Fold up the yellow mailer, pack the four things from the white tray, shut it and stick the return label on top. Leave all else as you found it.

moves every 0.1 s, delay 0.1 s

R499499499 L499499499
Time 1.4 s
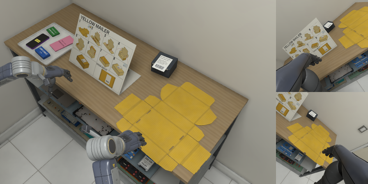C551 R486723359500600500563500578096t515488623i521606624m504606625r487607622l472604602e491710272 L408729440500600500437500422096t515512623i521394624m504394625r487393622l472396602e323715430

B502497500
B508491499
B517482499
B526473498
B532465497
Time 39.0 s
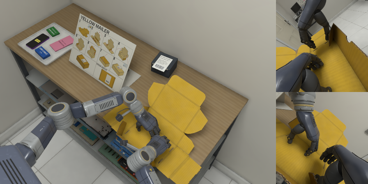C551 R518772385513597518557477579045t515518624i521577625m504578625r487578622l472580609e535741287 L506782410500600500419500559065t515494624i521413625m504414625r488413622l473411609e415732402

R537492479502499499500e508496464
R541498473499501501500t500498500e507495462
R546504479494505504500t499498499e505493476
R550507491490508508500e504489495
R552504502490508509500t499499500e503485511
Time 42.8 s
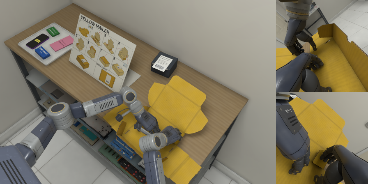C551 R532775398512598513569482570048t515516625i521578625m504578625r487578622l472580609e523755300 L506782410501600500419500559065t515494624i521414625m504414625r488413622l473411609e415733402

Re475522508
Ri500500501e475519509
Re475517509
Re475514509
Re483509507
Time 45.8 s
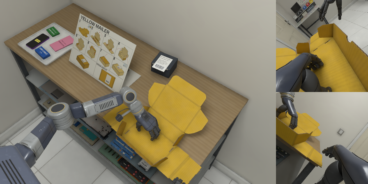C551 R530780337537580547549440563096t515488623i521606624m504606626r487606622l472601604e445787258 L506782410501600500419500559065t515494624i521413625m504414625r488413622l473411609e415732402

R495545489506503495500
R502545499505503496500
R510537507503503497500
R515525514502502498500e525511495
R519512519e520514514
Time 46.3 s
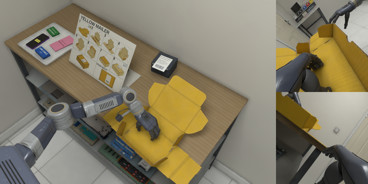C551 R531801334545573552548431555096t515488623i521606624m504606626r487606622l472601604e437780243 L506782410501600500419500559065t515494624i521414625m504414625r488413622l473411609e415732402

R518503518e514513523
R511499511e507507516
Re502502506
hold
R500500500
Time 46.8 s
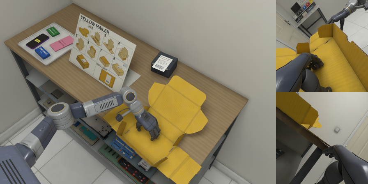C551 R537803340545572552548431554096t515488623i521606624m504606626r487606622l472601604e444785249 L506782410501600500419500559065t515494624i521414625m504414625r488413622l473411609e415732402

R500496500500499500500t500504501i500495501m500496499r500496499l500499500
R501482499499497500500t500509503i500498501m500499500r500495499
R502468498498495501500t500516504i500494502m500497501
R501460500497493503500t500501500i500498500m500498500r500499500
R498456503497493503500m500497499
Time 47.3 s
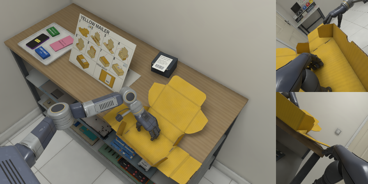C551 R537793340542574553545433558088t515499626i521601626m504602626r487601621l473597606e443786252 L506782410501600500419500559065t515494624i521414625m504414625r488413622l473411609e415732402

R492456509497494502500
R487458514497495502500
R483463519497495502500m500502500
R479468524498496502500
R476475528499498502500i501507498
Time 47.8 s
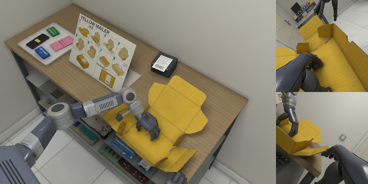C551 R531771347533578553542438566090t515493624i520595627m504600625r487601621l473597606e454790260 L506782410501600500419500559065t515494624i521414625m504414625r488413622l473411609e415732402

R475482529500502503500i501508497
R479490526503507504500i501509496
R484496521507512504500i501508496
R486499519508514504500i501508496
R486500518508515505500i501507496
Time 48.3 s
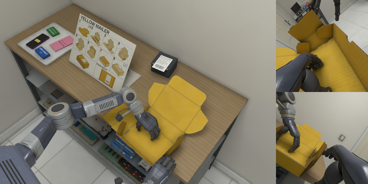C551 R520765360534578553553438557093t515493624i521600626m504601625r487601621l473597606e464791263 L506782410501600500419500559065t515494624i521414625m504414625r488413622l473411609e415732402

R488499516507514504500i501507496
R490499514506512503500i501506496
R494499508504507502500i501504498
Ri501500500
Ri501497501
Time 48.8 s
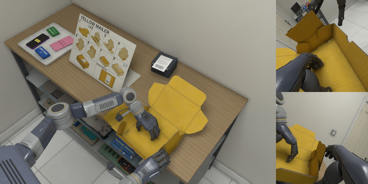C551 R515764366540574554567436538096t515493624i521608622m504601625r487601621l473597606e469791266 L506782410501600500419500559065t515494624i521414625m504414625r488413622l473411609e415732402

Ri500495502
R501500501t500506500i500485503m500495500r500494500l499494503
R503500505t500513500i500478503m500488500r500487500l499488503
R506499509500501500500t500513500i500481502m500488500r500488500l500488503
R507499510500502500500t500512500i500486501m500488500r500488500
R507499510t500499500i500494500m500490500r500495500l500497500
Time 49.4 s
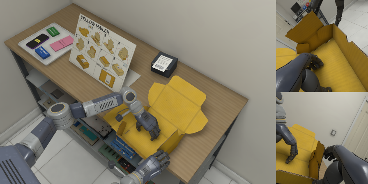C551 R516764368540574554567436538075t515502624i521591625m504593625r488592621l473588609e471791269 L506782410501600500419500559065t515494624i521414625m504414625r488413622l473411609e415732402

R507499510500501500500i500496500m500495500r500495500
R506499511t500502500i501500500m500501500r500494500l500497500
R504500510501497498500t501512500i500497500m500501500r500494500
R501502508502493496500
R499503504502490497500t502511500m500499500l500499500
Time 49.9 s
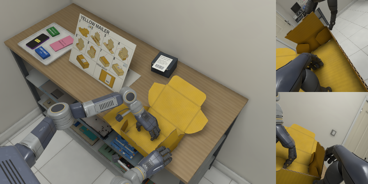C551 R520763373541574554566435538062t513505624i520580625m504584625r488580621l473581609e475791273 L506782410501600500419500559065t515494624i521414625m504414625r488413622l473411609e415732402

R498503502503487498500t502509500i501498500m500498500r500498500l500498500
R497503503503484500500
R497504503502482502500
R498504503501482504500
R499504504499482506500
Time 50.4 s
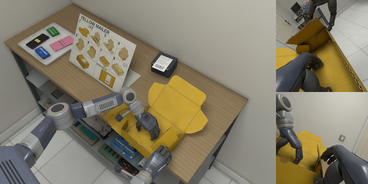C551 R519764374527571565555433550055t513511624i520581625m504582625r488577621l473579609e470791267 L506782410501600500419500559065t515494624i521414625m504415625r488413622l473411609e415732402

R499504505496484507500
R499505506494486509500
R499505506493490508500
R500504504492493507500t501507500i501495500m500497500r500497500l500497500
R500504504492495506500e523496510
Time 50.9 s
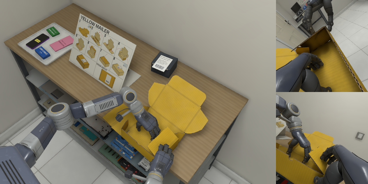C551 R518766375501577563548444568052t514513624i520579625m504582625r488577621l473579609e477790272 L507782410501600500419500559065t515494624i521414625m504415625r488413622l473411609e415732402

R500504504493496505500i500495500
R500505503495498504500t501505500i500497500
Rt501503500i500499500
R499505502t501502500i500501500m500499501
R499505502499499501500
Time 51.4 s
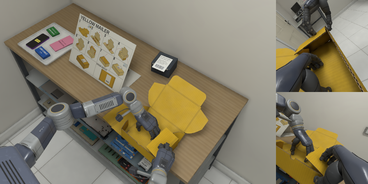C551 R518766376492582557548454574049t515514625i521575625m504581625r488574621l473576609e485789276 L506782410501600500419500559065t515494624i521414625m504414625r488413622l473411609e415733402

Rt500501500i500502500
hold
Rt500501500 L496507502t500495500i500503500m500503500r500507500l500508500
L493495505t500483499i500509500m500506500
Rt500501500 L489482509501501500500t502471496i500516499m500510499r500506500
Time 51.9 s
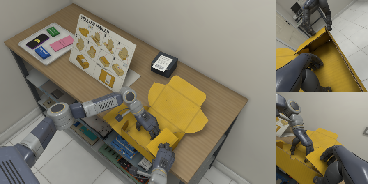C551 R518766376492582557548453574051t515513625i521577625m504580625r488574621l473576609e485789276 L506782410500600500419500559062t515492624i521414625m504414625r488417622l473417610e415733402

L485473513505502495500t503465492i500520498m501513499r500505500l499504500e478490510
L480476515509503492500t502471491i500519496m501514498r500509500l500508500e469492512
L484485512509503493500t498509504i500500501m500502501r500505500l500505500
Rm500499500 L493494506i500496503m499502502r500505500l500504500
Ri500503500r500507500l500507500 Lt499510504i500497502m500499501r500504500l500504500
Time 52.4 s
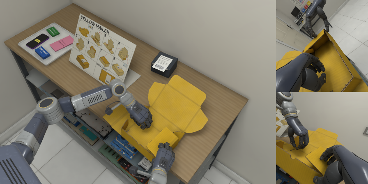C551 R518766376492582557548453574051t515513625i521577625m504582625r488574621l473576609e485789276 L499772417509599511422500562016t516463621i521434624m504429624r488427622l473425609e404729407

R499505500 Lt500506501i500499500m500503500r500504500
Ri500499500m500498501r500497500l500497500 Li500499500m500502500
hold
R499500500500500500500
hold
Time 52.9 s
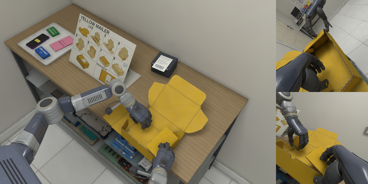C551 R518766376492582557548453574051t515513625i521577625m504582625r488574622l473576610e485789276 L499772417509599511422500562027t515474624i521431625m504432625r488431622l473429609e404729407

R499501500
hold
hold
R498504499498500501500 L493496504504502497500
R498507499497499502500 L486493508507503493500
R498507499i500503500r500508500l500508500 L482492512510504491500
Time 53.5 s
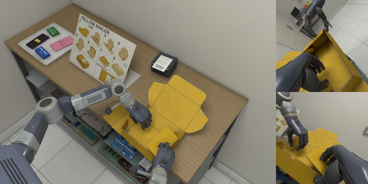C551 R518766376492582557548453574051t515513625i521577625m504581625r488573622l473575610e485788276 L498771418511599513422500563027t515474624i521431625m504432625r488431622l473429609e402729407

Rr500507500 L482492514511505490500
Ri500503500r500507500 L484493514510505491500
Rm499496500 L487494512509504493500
Rm499495500r500501500 L493496506505502496500e488501500
R498506500
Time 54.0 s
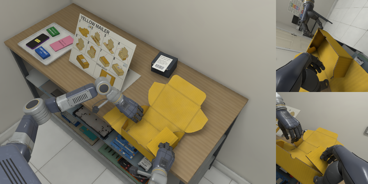C551 R518766376491582556548454575053t515514625i521580625m505583625r488581622l473583610e485788276 L490767426528591529428500569027t515474624i521431625m504432625r488431622l473429609e388733408

Rt500499500m499494500
hold
Rm500493500
hold
Rm500492500 L499499499
hold
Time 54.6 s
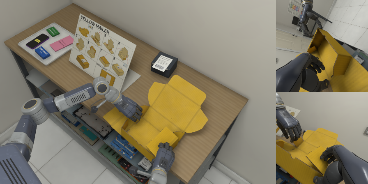C551 R518766376492582556548454575054t515513625i521580625m504583625r488581622l473583610e485788276 L490767426529591530428500569027t515474624i521431625m504432625r488431622l473429609e387733408

Rm499491500
hold
hold
Rm500490499 L504502504t500497500i500504500m500504500r500505500l500504500
L509503510t500496500i500505500m500505500l500505500
L514505514i500505500m500505500r500505500l500505500
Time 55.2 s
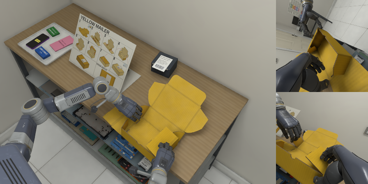C551 R518766376492582556548454575054t515513625i521580625m504583626r488581622l473583610e485788276 L490767427529591530428500569026t515474624i521432625m504433625r488432622l473430609e387733408

Rm500489499 L515505515t500497500i500505500m500505500r500505500l500505500
L514504514t500497500i500505500m500505500r500505500l500506500
L511503511t500497500i500505500m500505500r500505500l500506500
Rm500489499 L506501506t500497500i500505500m500505500r500506500l500506500
Lt499496500i500505500m500505500r500506500l500506500
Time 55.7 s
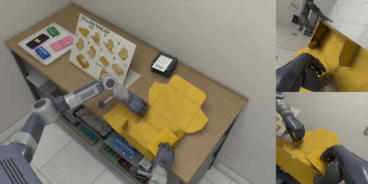C551 R518766376492582556548454575053t515513625i521580625m504582625r488581622l473583610e485788276 L497770435529591530428500569012t516468624i521441625m504441625r488441622l472439609e398732407

Rm500488499 Li500506500m500505500r500506500l500506500
L499500499t500496500i500506500m500505500r500504500
L498502497t500496500
L496504494t501494498i500504498m500501499r500502499l500504500
Rm499488498 L495505493t503481492i499509495m501504497r500504498e491502500
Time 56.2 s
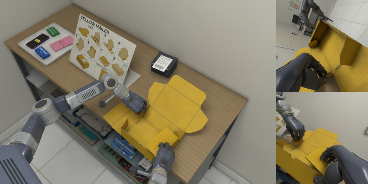C551 R518766376492582556548454575053t515513625i521580625m504582626r488581622l473583610e485788276 L498770435529591530428500569002t514465625i521448626m504448626r487448622l472447610e398733407

L495506492t505469485i499514492m501507495r501505498
R499506500 L494508491t505468484i498516492m501508496
Rm500489498 L493512489
R500506501 L494514489t505468484i494514493
Rm500490498 L494516491i495515492l501502499
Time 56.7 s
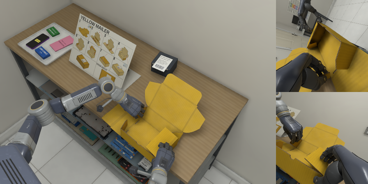C551 R518766376491582556547454575052t515513625i521580625m504580625r488581622l473583610e485788276 L495772431531590531428500570000t514462623i524450624m505449624r488449621l472450610e393735407

R500506501 L495518492i497516492l502503499
R501507501t500501500 L496517495
R501506502m500492499 L497516497
L498515499
Lt507470485
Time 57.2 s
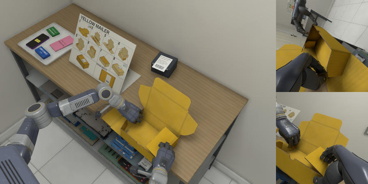C551 R519766377491582556547454575052t515512625i521580625m504578624r488581622l473583610e486788276 L493776426531590531429500570000t513461623i520449625m505449624r488449621l473450610e389738406

R500507501t499503499m500494500 L499509503
Rm499495500
Rm499496500 Lt507470485i499518491r500504498l499502499
Rt499503500m499496501
R500507502496500500500t499497500i500506500m499504501r500506500l500504500
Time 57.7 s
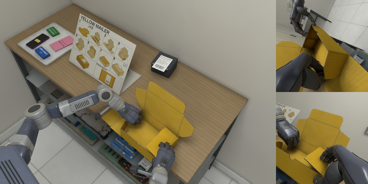C551 R519766377491582556548454575052t515512624i521580625m504577624r488581622l473583610e486788276 L493778425531590531429500570000t514461623i520449625m505449624r488450621l473451609e389739406

R500508503492499499500t499496500m500506501 L499507503500498500500
R499508504489498498500t499495500m500507501 L499507503501499499500
R498507503488498498500m500504501l500503499 L499506501501499499500
R497507503489497497500t500499500m499503502 L499505500501499499500
R497508503489494497500 L499505500501500499500
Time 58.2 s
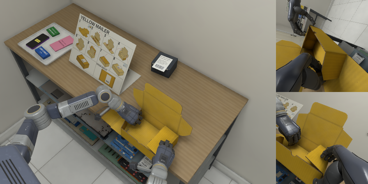C551 R519767377494588547544460580063t514507624i521586625m504585624r488587622l472588609e491786280 L493779426532589533428500569000t515461623i522448625m505449624r487451621l473452609e388740406

R498509503490492497500 L499505500501500499500
R498510503490491496500m501503503 L499504500501500499500
R497511502491490496500m501504503 L499504501m499506497r501502499l499500500e497500500
R496511500493487496500 L499504501e498499500
R496511498494485496500m502504503 Le499499500
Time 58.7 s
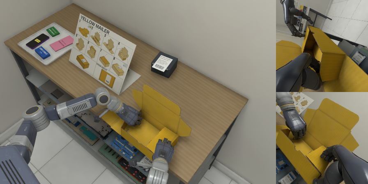C551 R519767377499594534530468590064t515507624i521586625m503586624r488587622l472590609e498782284 L493779426534587536428499570000t515461623i522448625m505449624r488451621l472452609e386741406

R495511497494484496500 Li498519490m501505498
R495511497495483497500m503499502
R496511497497482499500m503496501
R497510497498481500500m503493501
R497509498499480500500m503490500 L499503501499499500500
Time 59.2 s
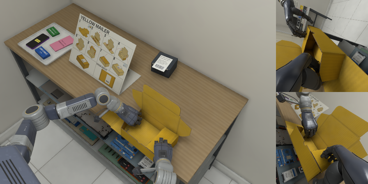C551 R518768376500595532502468595069t515507624i521587625m503595626r488587622l472590609e501781283 L493779426534587536428499570000t515460623i520448625m505449624r488450621l472452609e386741406

R499510499499482501500m503488500
R501510502500486502500m503487500
R502511505501490502500m503486500
R502512506502494502500m502487500
R504508507504497502500m501490499
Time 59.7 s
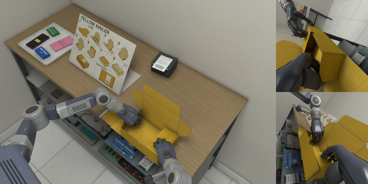C551 R519769377491593536477463590065t515507624i521586625m505588626r488587622l472590609e504779283 L493779426534587536428500569000t515460623i520448625m505449624r488450621l472451609e385741406

R506506507504499502500m500495500
R506506506504498502500
R505505504504493502500m500499500 Lt506472486i499520490m500506497r500502499l501502499
R503504502504488502500m499500500
R502504502504486503500m499501500
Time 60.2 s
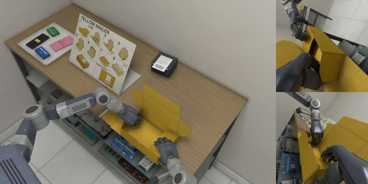C551 R521772380484589543472455585062t515507624i521586625m507581625r488587622l472590609e504779284 L492779426534587536428500569000t515460623i520448625m505449624r488450621l472451609e385741406

R502503502504485503500m499502500
R502503502505485503500m498502500
R501503502505485503500m498502500
R501503502504485502500
R502502502504486502500m499501500
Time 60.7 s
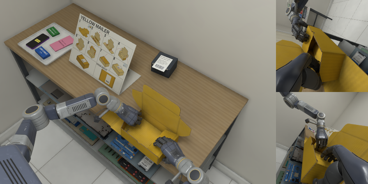C551 R522773382468584544453446570064t515507624i521586625m504585625r488587622l472590609e510774288 L493779426534587536428500569000t515460623i521448625m504449624r488450621l472452609e385741406

R501502502504487503500
R501502501503490502500
R500501500
R499500500500499500500
hold
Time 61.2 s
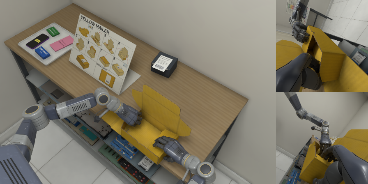C551 R522774382456580541443440556064t515507624i521587625m503587625r488587622l472590609e514768294 L493779426534587536428500569000t515460623i521448625m504449624r488450621l472452609e385741406

hold
R501503504496498496500t500504500m501500500r500497500l500496501 L500502501497500503500
R502505508493497492500t500506500r500495500l500493501 L501500502495500505500
R501507507491498490500t500506500r500495500l500494500 L501499503494499506500
R499507504491500490500t500506500i500495500m500498500r500499500l500498500 L501499502494499505500
